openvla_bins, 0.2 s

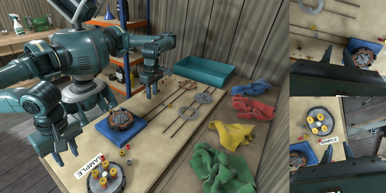R -226 177 462, 0 83 56, -65 42 -63, 34. L 34 -10 746, 5 82 58, -65 46 -61, 34. Base. Camera 567, -1 -83 -56

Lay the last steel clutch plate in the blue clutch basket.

128 128 128 128 128 128 78 168 133 145 127 126 129 79 128 128 128
